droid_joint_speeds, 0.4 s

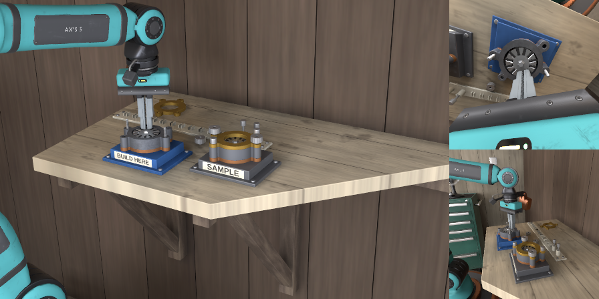R joints 19 -23 123 0 80 -44, 401 -117 75, -1 0 -100, -42 91 0, 3. Camera -925 -918 712, 83 38 -42, 41 -91 -2

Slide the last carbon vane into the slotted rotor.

[0.01, -0.01, 0.00, 0.02, -0.01, -0.02, 0.87]
